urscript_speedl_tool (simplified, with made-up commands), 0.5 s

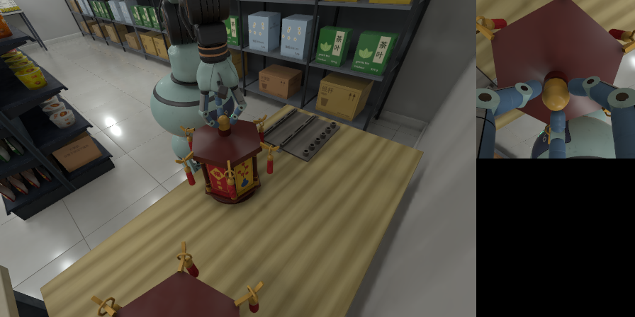R -63 307 473, 0 100 0, -95 0 31, 35, tips 0 -26 146, 23 11 146, -20 15 146. Base. Camera 562, -5 69 72, 100 8 0

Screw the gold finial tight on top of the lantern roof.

speedl(in_tool([0.001, 0.000, 0.000, 0.00, 0.01, -1.89]), a=5)
rq_move(190)
set_thumb([0.000, 0.002, 0.000])
set_index([-0.003, -0.002, 0.000])
set_middle([0.002, -0.005, 0.001])
set_base([0.000, 0.000, 0.000])
